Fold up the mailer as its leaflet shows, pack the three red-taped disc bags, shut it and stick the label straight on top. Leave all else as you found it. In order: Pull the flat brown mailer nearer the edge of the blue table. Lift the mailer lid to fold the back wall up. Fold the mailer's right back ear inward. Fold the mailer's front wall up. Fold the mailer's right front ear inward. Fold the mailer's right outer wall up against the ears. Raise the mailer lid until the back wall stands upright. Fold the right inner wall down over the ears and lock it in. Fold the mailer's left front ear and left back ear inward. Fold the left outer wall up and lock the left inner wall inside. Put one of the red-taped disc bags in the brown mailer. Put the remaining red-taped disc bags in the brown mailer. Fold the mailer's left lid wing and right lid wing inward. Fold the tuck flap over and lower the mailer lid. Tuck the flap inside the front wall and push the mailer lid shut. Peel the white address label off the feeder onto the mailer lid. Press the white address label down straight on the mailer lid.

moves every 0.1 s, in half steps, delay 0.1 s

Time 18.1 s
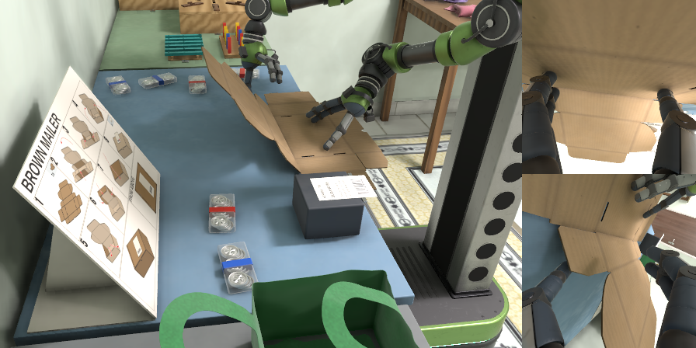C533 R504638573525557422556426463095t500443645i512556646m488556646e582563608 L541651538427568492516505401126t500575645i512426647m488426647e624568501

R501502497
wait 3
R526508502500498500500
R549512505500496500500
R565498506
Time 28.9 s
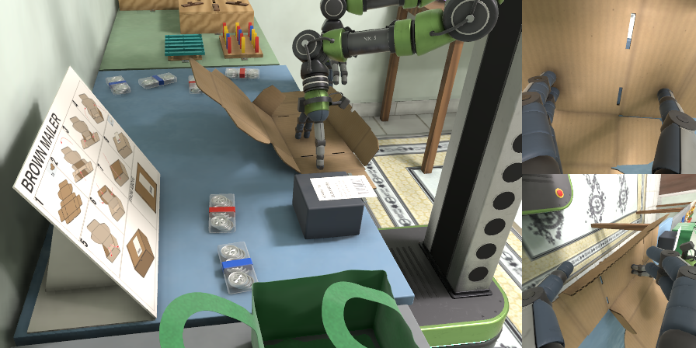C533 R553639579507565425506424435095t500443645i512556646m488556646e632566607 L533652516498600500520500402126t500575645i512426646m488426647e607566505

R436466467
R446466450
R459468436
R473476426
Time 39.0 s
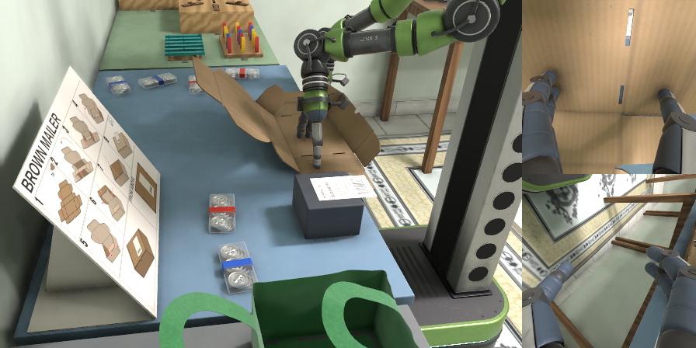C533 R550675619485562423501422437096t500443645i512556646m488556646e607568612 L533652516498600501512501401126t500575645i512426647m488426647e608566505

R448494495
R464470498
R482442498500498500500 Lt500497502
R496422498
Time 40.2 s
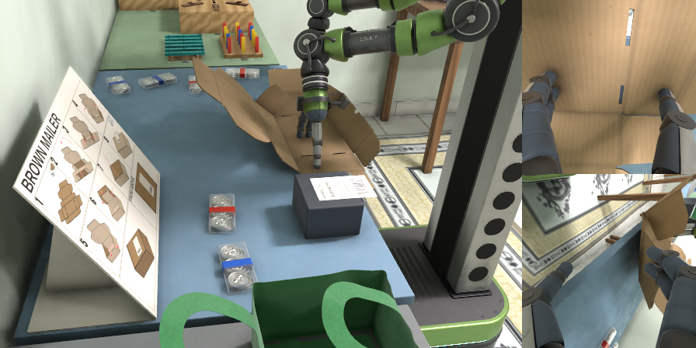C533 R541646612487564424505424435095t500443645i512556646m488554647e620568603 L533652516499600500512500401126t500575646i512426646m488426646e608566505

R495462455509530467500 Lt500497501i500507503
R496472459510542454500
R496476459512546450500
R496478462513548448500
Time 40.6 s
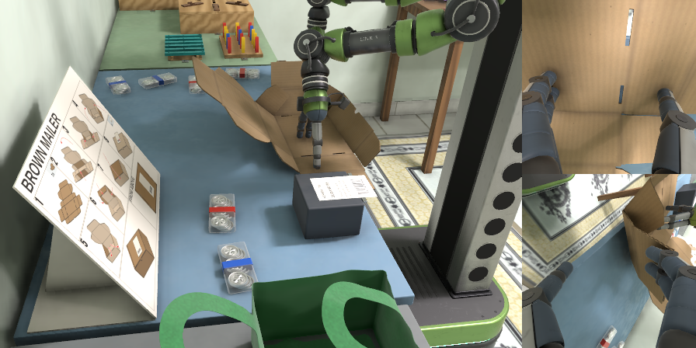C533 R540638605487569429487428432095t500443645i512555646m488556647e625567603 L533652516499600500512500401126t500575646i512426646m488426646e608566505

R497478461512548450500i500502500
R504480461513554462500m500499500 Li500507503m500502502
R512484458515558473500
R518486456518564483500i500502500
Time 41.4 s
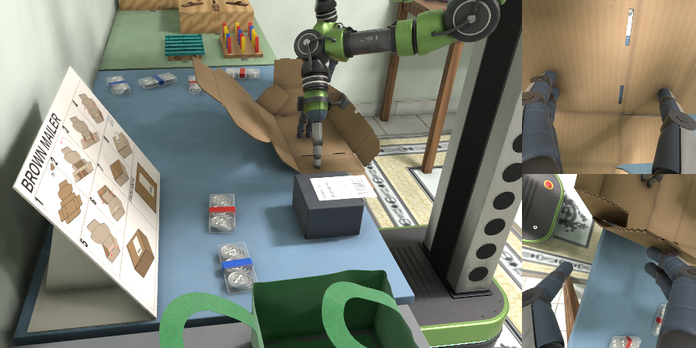C533 R543631590473586457422454458096t500443645i512555647m488555647e632566608 L533652516498600500512500401126t500575646i512426647m488426647e608566505

R535496456513560501500
R555506460498544511500
R569514462483530521500
R559516469479526526500
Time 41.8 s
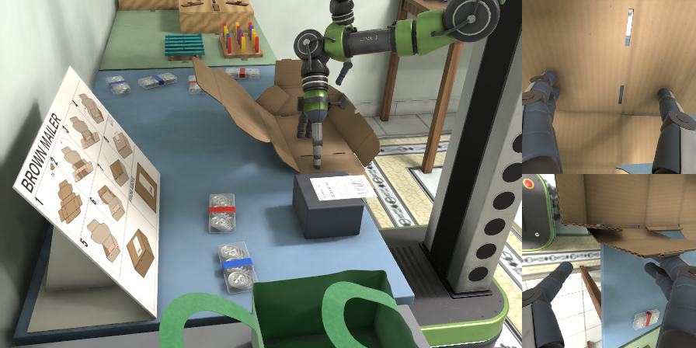C533 R550631584459587472413454482097t500443645i512558647m488555647e644563615 L533652516499600500512500401126t500575646i512426647m488426647e608566505

R534514472480530528500i500499500
R512514475483536529500i500498500
R505516475485538527500
R503514476487538526500i500498500 Lm500503501
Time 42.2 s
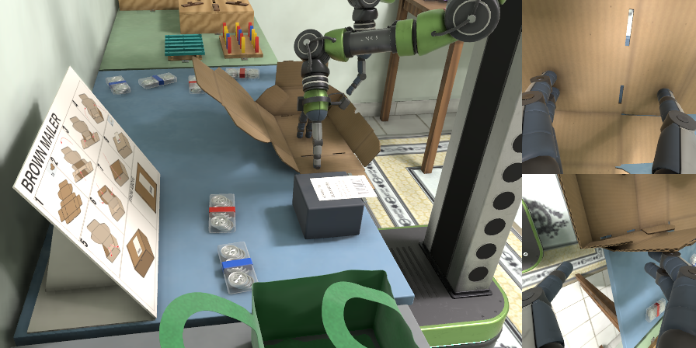C533 R555633579441576473420439503096t500443645i512557646m488555647e653557623 L533652516498600500512500401126t500575646i512426647m488426647e608566505

R503512476485536525500i500498500 Lm500503500
R500510478486532519500i500497500
R491506480486524512500 Lt500498501
R481500484490512500500
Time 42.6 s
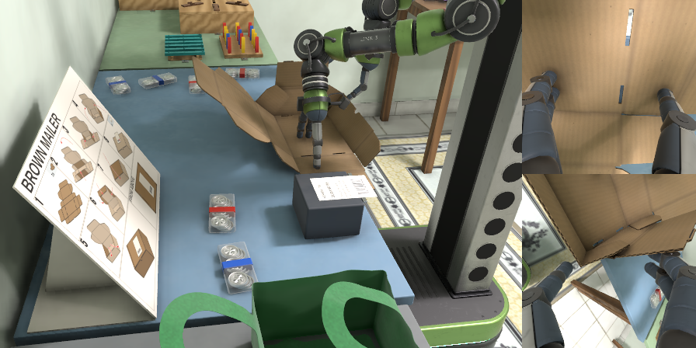C533 R554635576427566481432431523096t500443645i512556646m488555647e652556633 L533652516498600500512500401126t500575646i512426647m488426646e608566505

R471494486490502490500i500498501
R465490488490494482500
R462488487492494481500t500501501 Lm500502501
R463488484
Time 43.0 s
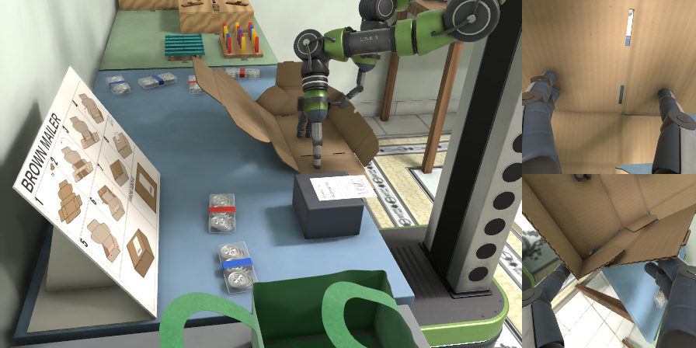C533 R550634574430569479428436529095t500442645i512554647m488555647e650559625 L533652516499600500512500401126t500575645i512426647m488427646e608566505

R465490481500500493500
R473492478504498499500t500502500i500501500
R482494471509494503500
R492494464513488508500t500503500 Li500507502m500502501
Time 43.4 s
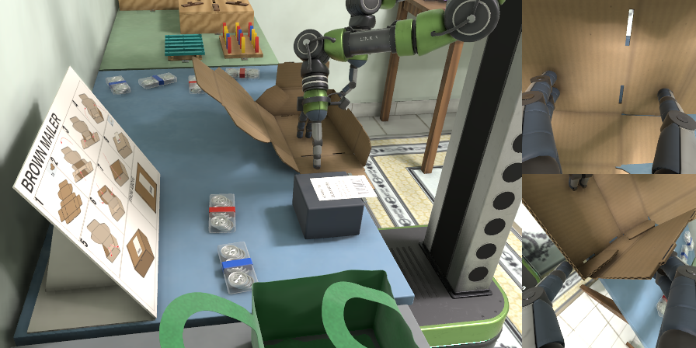C533 R545632571434571478426439528095t500442645i512554647m488555647e645561623 L533652516499600500512500401126t500575646i512426647m488426646e608566505

R499496464513484508500 Lm500502502
R501498473510486508500
hold
Ri500500499 Lm500502501
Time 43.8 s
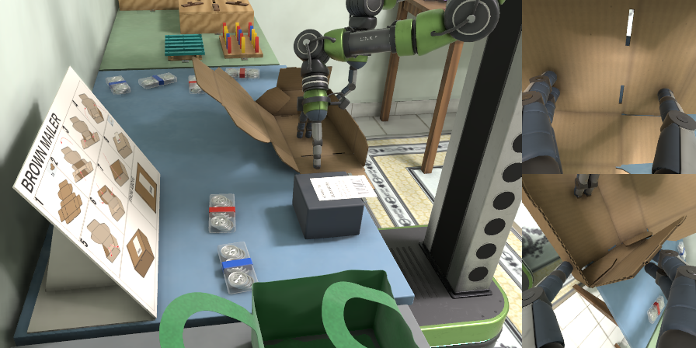C533 R544631566433570478426435518095t500443645i512556647m488555647e641562626 L533652516498600500512500401126t500575645i512426646m488426647e608566505

Rt500503501 Lt500497501
hold
Li500506503
R498502487501496497500
R496504476500488493500
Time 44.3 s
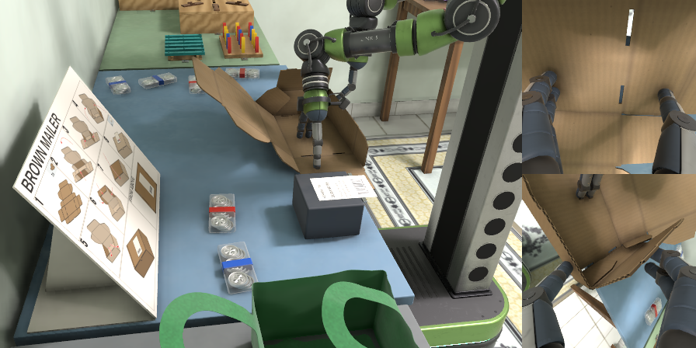C533 R545631566433571477426435517096t500443646i512557646m488555647e641562626 L533652516498600500512501401126t500575645i512426647m488426647e608566505

R495506465501482487500i500498501 Lt500497501
R492506460502480482500t500503500 Lm500501500
R491510458500482476500 Li500506502
R489514459498486470500
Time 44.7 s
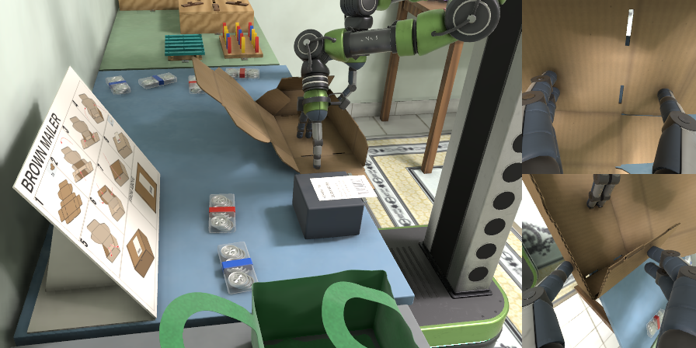C533 R544632560443577472419442509095t500443645i512556646m488555647e635564622 L533652516498600500512501401126t500575645i512426647m488426647e608566505

R490518461495492467500
R494520463491498465500
R497518471491502472500
R496512481495502482500
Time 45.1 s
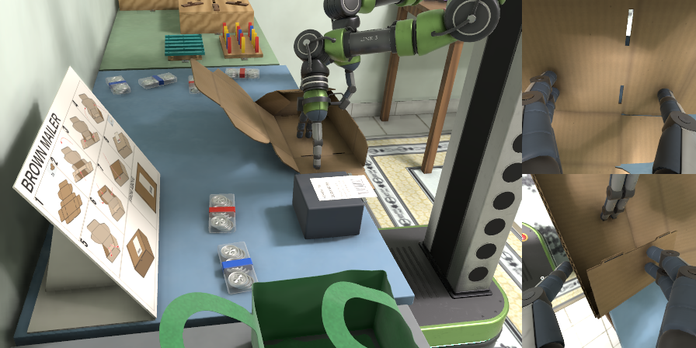C533 R543635555458585467409459509095t500443645i512555647m488556646e626567615 L533652516498600500512501401126t500575645i512426647m488426646e608566505

R500508490m500499500
R504506495499498496500t500503501
R508506497i500501500
Rm500497501
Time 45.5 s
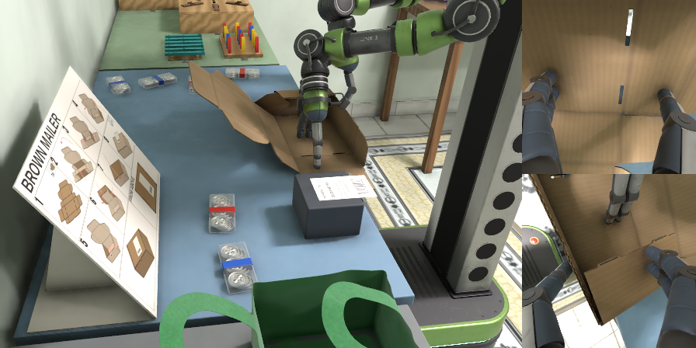C533 R544635554461586466408462509095t500444646i512555647m488558646e625567615 L533652516498600500512501401126t500575645i512426647m488426646e608566505

Rm500496501 L506508498
Rt500501500m500494501 L506494498497496499500t500497502m500502501
L506478498497492499500
Rm500493502 L504466499497490499500
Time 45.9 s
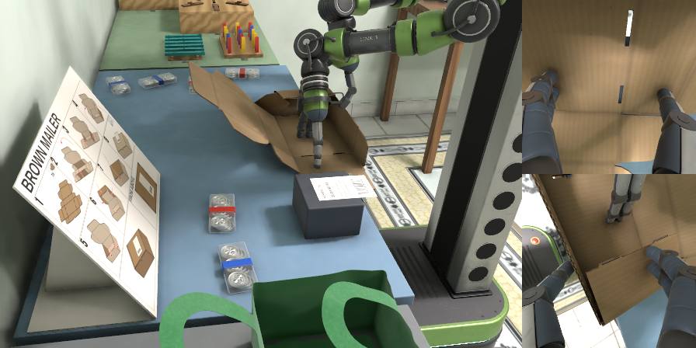C533 R544636554461586466408462509095t500445646i512555647m488559646e625567615 L533651516499600500514500401126t500573646i512429648m488427647e608567505

Rt500500499m500492502 L494442485513498505500t500501500i500501500m500500499
Rt500499500 L482420459538508510500t500502499i500496499
Rm500492501 L462408431560518517500i500495498m500498499
Rm500492501 L446408411572526521500t500502499
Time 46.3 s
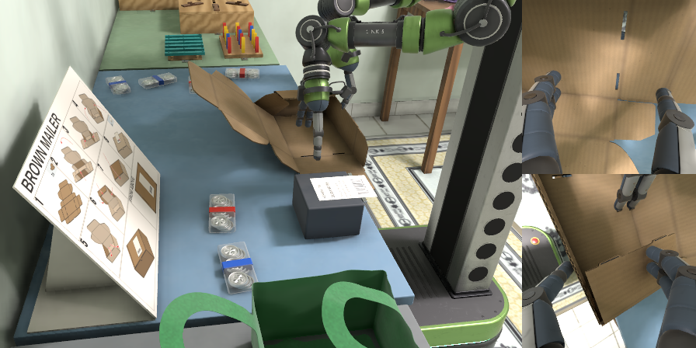C533 R544635554461586466408462509096t500444646i512555647m488558647e625567615 L530639511495598517512517402126t500574646i512428648m488427646e615568501

Rm500491501 L428422402576530526500m500499500
R503506501 L412436400577532527500
L398448405575532528500i500499500
Rm500492501 L389456413575530528500
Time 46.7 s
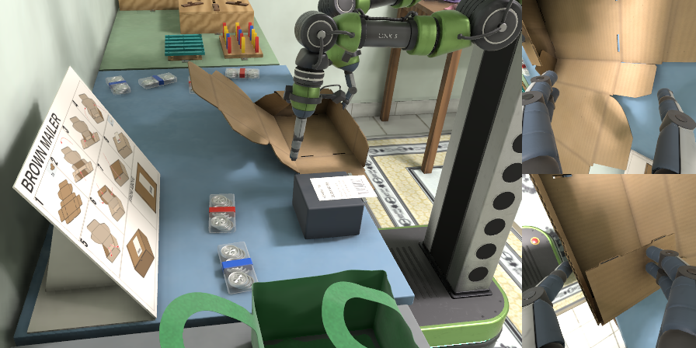C533 R544635553461586466408462509095t500443646i512555647m488556647e625567615 L516627497490580559490559420126t500575646i512426647m488426646e609567495

L392464431573528528500
Rt500501500m500492500 L401468454566526525500
L415474476557524524500
L443480488539516517500
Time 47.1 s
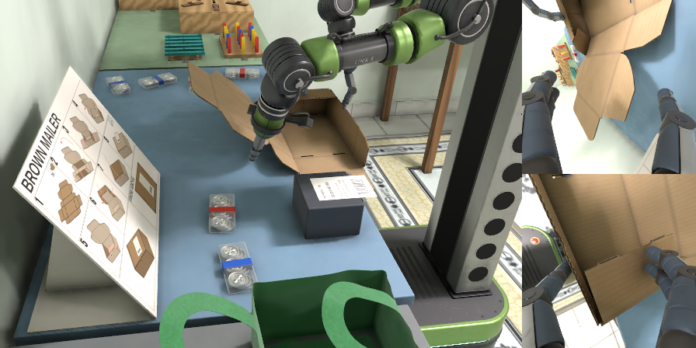C533 R544635553461586466408462509095t500443646i512555647m488555647e625567615 L499621488493549587470582452126t500575646i512426647m488426646e586558481

L473490496520506508500
hold
Rt500502500
Rm500494501
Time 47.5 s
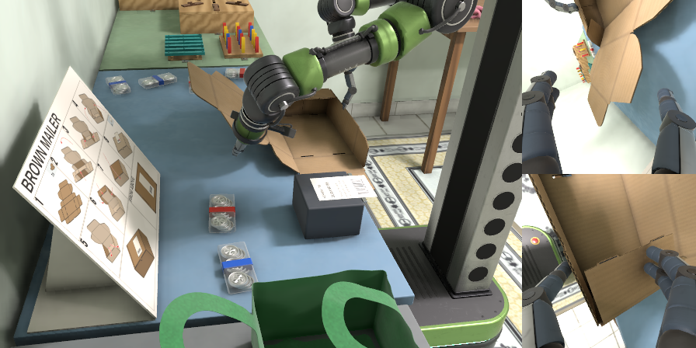C533 R544635553461586466408462509094t500443645i512555647m488554646e625567615 L495619487494540591465585460126t500575646i512426647m488426646e580554477

hold
Rm500495501 L497506514
L491514533
L485516559498500501500
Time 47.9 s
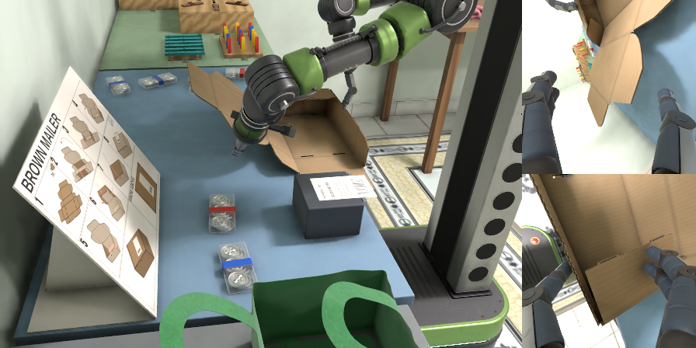C533 R544635553461586466408462509094t500444645i512555647m488554647e625567615 L494620489494540591466585460126t500575646i512426647m488426646e580554478

Rm500496501 L482512580
L494494579
L514466556
Rm500497500 L536444531
